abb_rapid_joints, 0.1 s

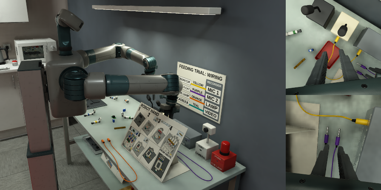R joints 89 6 -115 71 105 -75 -41, 625 -12 891, -18 -7 -98, 96 21 -19, 23. L joints 94 34 -96 110 83 -92 127, 594 178 1042, 12 15 -98, 78 -63 0, 30. Torso joints 789. Base. Camera -11 -1287 1638, 33 88 -34, 94 -34 1
T_ROB_R: MoveAbsJ [88.5,6.3,-114.6,70.9,104.6,-74.6,-41.3], vmax, fine, tool0;
T_ROB_R: g_MoveTo 22.7;
T_ROB_L: MoveAbsJ [94.1,34.4,-96.5,110.2,82.6,-91.5,126.6], vmax, fine, tool0;
T_ROB_L: g_MoveTo 29.7;
Set_torso [789.4];
Set_base [0.0,0.0,0.0];

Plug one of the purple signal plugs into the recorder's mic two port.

T_ROB_R: MoveAbsJ [86.2,5.6,-115.0,68.9,103.3,-73.4,-42.1], vmax, fine, tool0;
Set_base [0.0,-0.1,0.0];
